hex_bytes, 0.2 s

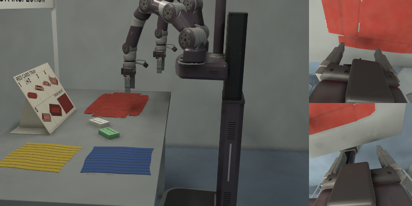R 42 390 2236, 0 100 0, 17 0 98, 94. L -131 453 1991, 0 100 0, 17 0 98, 94. Base. Camera 580, 0 26 97, 100 -1 0

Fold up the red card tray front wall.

80580B80580080080000080580A80380080080000090A53F83F
